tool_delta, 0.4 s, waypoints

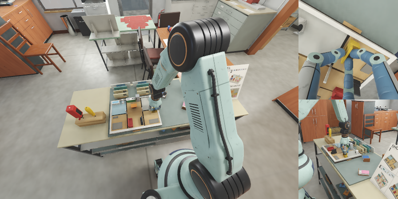R 37 693 387, -2 100 4, 16 4 -99, 11, tips 0 -16 147, 10 7 146, -10 7 146. Base. Camera 774, 0 83 56, 100 0 0

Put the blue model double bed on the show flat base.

R500500476501501499505t500500500i503501500m497501500 B500500500
